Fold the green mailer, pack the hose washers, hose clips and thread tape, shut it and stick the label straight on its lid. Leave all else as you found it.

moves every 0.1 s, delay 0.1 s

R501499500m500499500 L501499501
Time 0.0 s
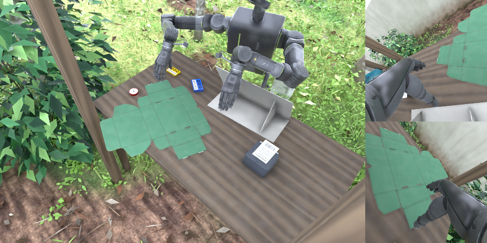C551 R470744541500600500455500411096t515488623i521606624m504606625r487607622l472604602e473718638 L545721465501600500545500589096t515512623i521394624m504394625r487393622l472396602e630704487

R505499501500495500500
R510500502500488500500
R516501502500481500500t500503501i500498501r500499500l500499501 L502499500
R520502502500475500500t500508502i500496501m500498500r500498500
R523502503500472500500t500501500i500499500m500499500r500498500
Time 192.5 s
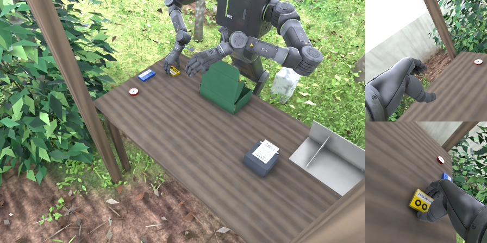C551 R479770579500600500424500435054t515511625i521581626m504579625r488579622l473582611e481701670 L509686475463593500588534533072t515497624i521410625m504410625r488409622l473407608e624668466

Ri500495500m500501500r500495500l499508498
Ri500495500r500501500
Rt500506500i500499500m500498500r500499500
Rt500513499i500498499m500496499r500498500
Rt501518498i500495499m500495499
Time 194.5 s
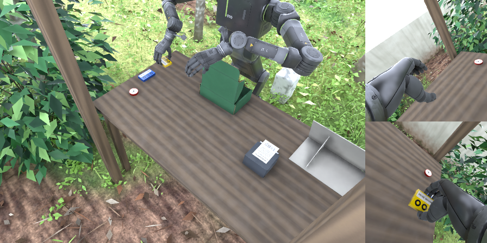C551 R466745570500600501424501435049t516512624i521576625m504576625r487575622l472590609e473693665 L509686475464593500588534533072t515497624i521410625m504410625r488409622l473407608e624668466

R501499501
hold
B495505500
B486515500
B475526500
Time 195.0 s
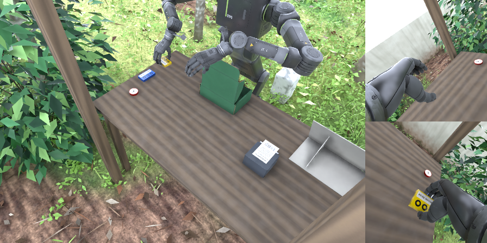C551 R466745570500600500424501435049t515512624i521576625m504576625r487576622l472590609e474693665 L509687475464593500588534533072t515497624i521410625m504410625r488409622l473407608e625668467

B467534501
B460541501
B457544501
B456545500
B460542500
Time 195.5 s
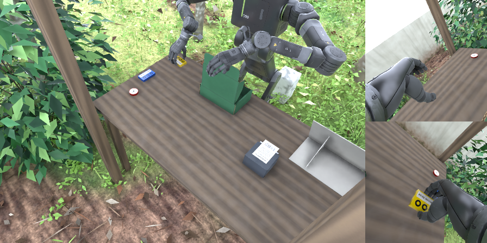C551 R493744570500600500425500434049t515512624i521576625m504576625r487576622l472590609e499693665 L536686475463593500588535533072t515497624i521410625m504410625r488409622l473407608e651667466

B465537500
B473528501
B482518501
B492508500
Rt501515499
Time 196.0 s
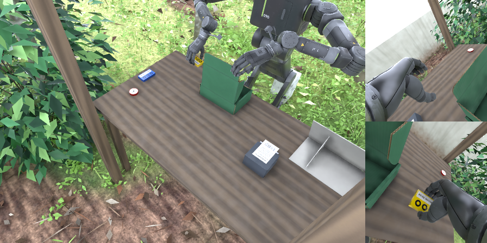C551 R517744569500600500425500434049t515512624i521576625m504576625r487576622l472590609e523693664 L561686474463593500588535533072t515497624i521410625m504410625r488409622l473407608e674668466

hold
hold
hold
hold
hold
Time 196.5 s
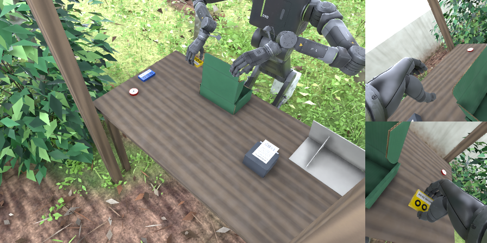C551 R516745570500600500424501434049t515512625i521576625m504576625r487576622l472590609e523693665 L559687474464593500588534533072t515497624i521410625m504410625r488409622l473407608e674668466

hold
hold
R497484498
R494467496
R491451494
